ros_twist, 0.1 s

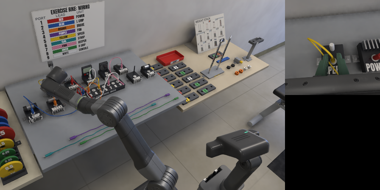R 830 223 74, 65 -1 -76, -1 -100 0, 19. Base. Camera -215 483 974, 54 -50 -68, -60 -79 12

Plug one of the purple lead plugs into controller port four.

twist: {linear: {x: -0.078, y: 0.004, z: 0.110}, angular: {x: 0.21, y: 0.13, z: -0.18}}
gripper: {position: 0.019}
cmd_vel: {linear: {x: 0.000, y: 0.000}, angular: {z: 0.00}}
